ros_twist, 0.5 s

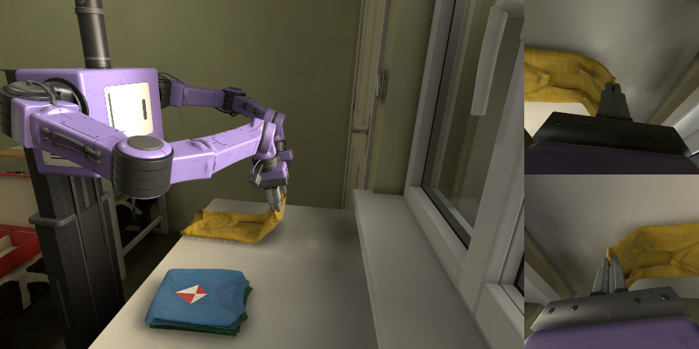R 523 21 879, 19 14 -97, -98 0 -19, 4. L 523 142 879, 19 -14 -97, 98 1 19, 3. Base. Camera 642 -786 1258, -18 93 -33, 98 20 1

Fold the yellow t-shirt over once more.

right_twist: {linear: {x: -0.014, y: 0.001, z: 0.009}, angular: {x: 0.00, y: -0.03, z: 0.00}}
right_gripper: {position: 0.001}
left_twist: {linear: {x: -0.014, y: -0.001, z: 0.008}, angular: {x: 0.00, y: -0.03, z: 0.00}}
left_gripper: {position: 0.000}
cmd_vel: {linear: {x: 0.000, y: 0.000}, angular: {z: 0.000}}
